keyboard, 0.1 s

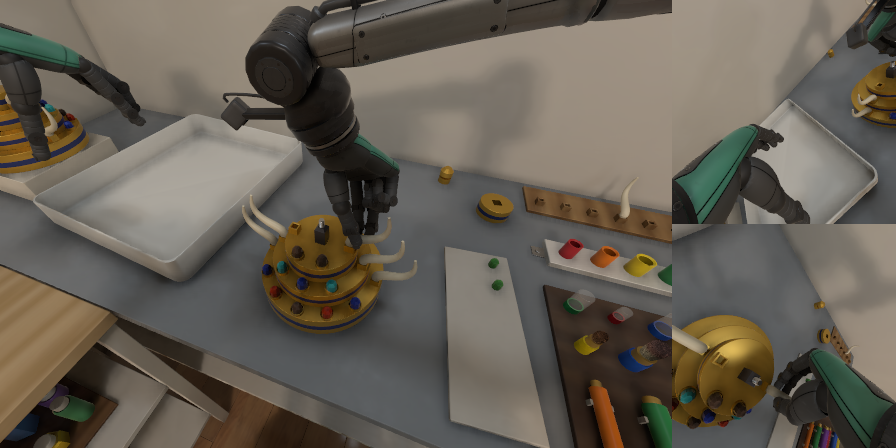R 35 275 249, 16 86 -49, 53 35 78, 6, tips 14 35 124, 23 56 125, 6 56 125, -10 43 56, -22 42 51. L -326 183 347, 0 100 0, -57 0 -82, 96, tips 15 12 123, 21 -106 124, 4 -106 125, -13 -107 122, -28 -104 102. Base. Head -3 31. Camera 406, 1 72 70, 100 -1 0

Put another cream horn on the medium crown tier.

R> d1 r1 j1 thumb -1 -4 1 index 0 2 1 middle 0 2 0
